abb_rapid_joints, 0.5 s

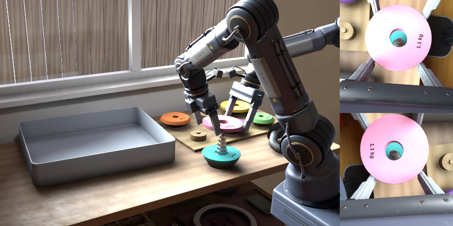R joints -10 54 48 90 -45 57 -18, 408 148 141, 0 34 -94, 100 0 0, 90. L joints 25 14 14 106 -3 60 -100, 408 262 145, 1 -35 -94, -100 -1 -1, 91. Torso joints 468. Base. Camera -602 972 629, 82 -46 -34, -49 -87 2
T_ROB_R: MoveAbsJ [-10.5,53.9,48.2,90.0,-45.4,57.3,-17.5], vmax, fine, tool0;
T_ROB_R: g_MoveTo 90.5;
T_ROB_L: MoveAbsJ [25.1,14.1,13.6,105.6,-3.3,60.0,-99.8], vmax, fine, tool0;
T_ROB_L: g_MoveTo 91.3;
Set_torso [468.1];
Set_base [0.0,0.0,0.0];

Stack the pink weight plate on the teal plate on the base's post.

T_ROB_R: MoveAbsJ [-10.3,55.2,49.1,90.6,-46.6,55.4,-16.2], vmax, fine, tool0;
T_ROB_R: g_MoveTo 89.0;
T_ROB_L: MoveAbsJ [25.5,15.1,13.9,107.0,-2.0,59.0,-100.7], vmax, fine, tool0;
T_ROB_L: g_MoveTo 89.2;
Set_base [0.2,0.0,0.0];
